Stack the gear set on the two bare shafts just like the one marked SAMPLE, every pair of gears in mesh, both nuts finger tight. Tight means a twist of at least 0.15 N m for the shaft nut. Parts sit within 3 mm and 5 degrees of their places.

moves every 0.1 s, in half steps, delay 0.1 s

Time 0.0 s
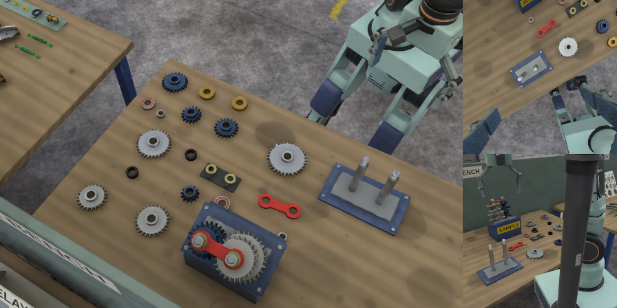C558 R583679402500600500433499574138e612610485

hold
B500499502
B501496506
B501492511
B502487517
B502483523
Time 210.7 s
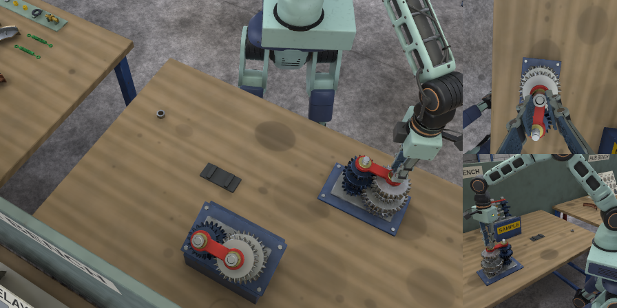C558 R595736384500600500463500407023e564633460

R500502500502604499500
R500502500500604500500
R500502500502606499500
R500502500502606499500
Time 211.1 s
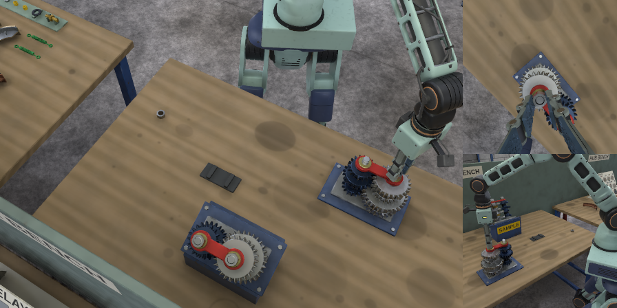C558 R595736384500600500408500462023e569633462

R500502500500604500500
R500502500500604500500
R500502500502604499500
R500502500502604499500
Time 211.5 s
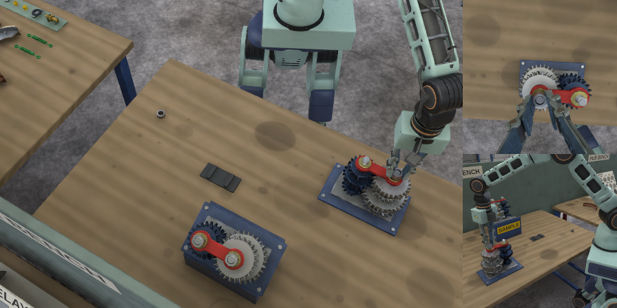C558 R595736384500600500405500531023e573633463

R500502500502608499500
R500502500501606502500
R500502500501606502500
R500502500502600499500
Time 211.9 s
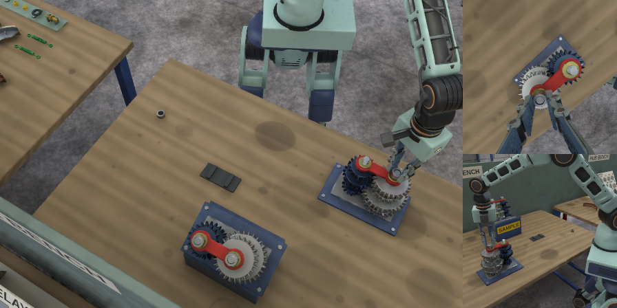C558 R595736384500600500464500593023e580634465

R500502500502564499500
hold
hold
R502502499501500502500
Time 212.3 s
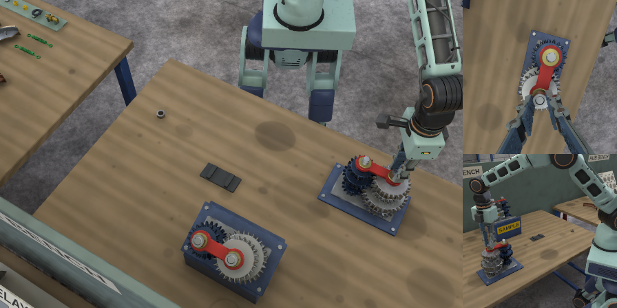C558 R595736384500600500502500600023e581635465

hold
hold
R500502500500500500515
R500502500500500500514
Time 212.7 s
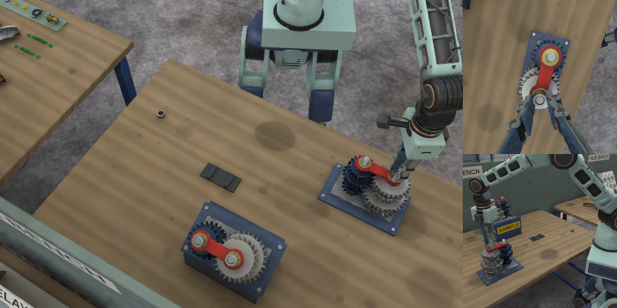C558 R595736384500600500502500600023e581635465

hold
hold
R500498500500492500500
R500500500500454500500
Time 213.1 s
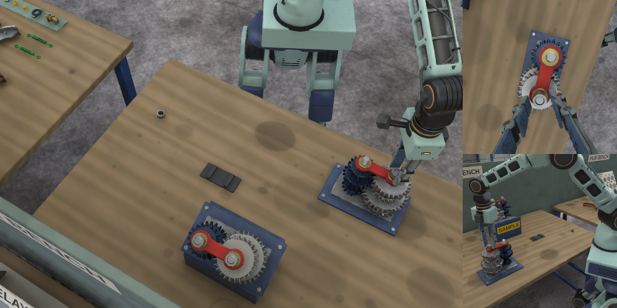C558 R595736384500600500501500600037e581635465

R500500500500414500500
R499500498500398500500
R499498498500396500500
R500498500499394498500
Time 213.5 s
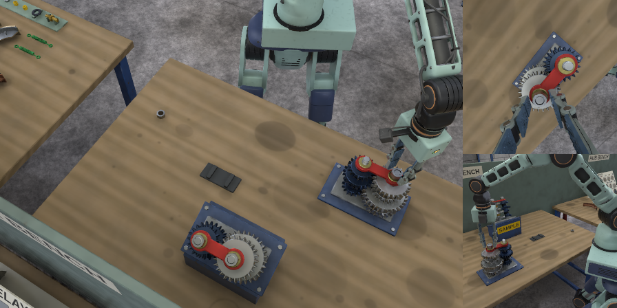C558 R595736384500600500451499587037e578634464

R500500500499396498500
R500500500500394500500e483498495
R500500500500392500500
R500500500500394500500
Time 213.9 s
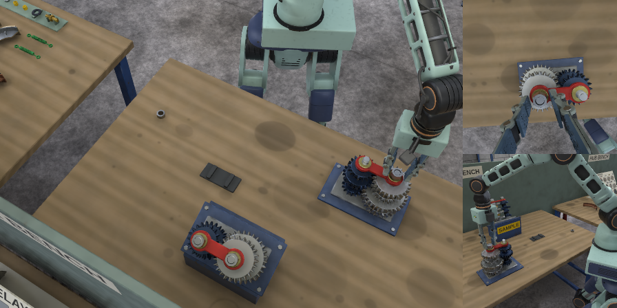C558 R595736384500600500403500525037e573633463

R498500501500394500500
R500500500500396500500
R500500500500394500500
R500500500500394500500
